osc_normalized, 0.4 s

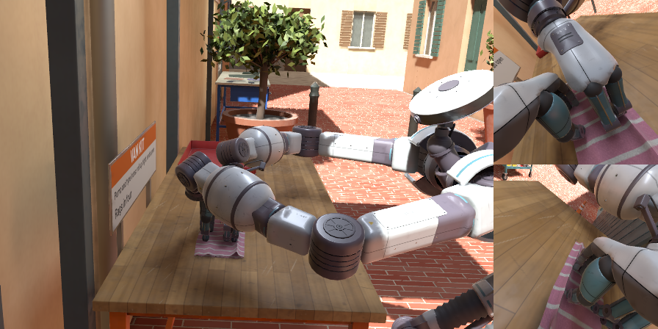R 779 17 871, 6 1 -100, -1 100 1, 48, tips 21 24 153, 29 93 154, 6 93 154. L 857 19 871, -2 0 -100, 0 100 0, 49, tips 21 -23 153, 30 -92 155, 6 -93 154. Base. Camera 749 1429 1459, 0 -97 -26, -100 -1 4

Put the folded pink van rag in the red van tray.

[-0.004, 0.002, 0.001, 0.016, -0.004, -0.001, 0.40, 0.007, 0.019, 0.002, 0.000, -0.021, 0.000, 0.000, -0.022, 0.000, 0.000, 0.000, 0.000, 0.000, 0.000, 0.000, 0.41, -0.001, -0.028, -0.007, 0.001, 0.022, -0.006, 0.000, 0.017, -0.001, 0.000, 0.000, 0.000]
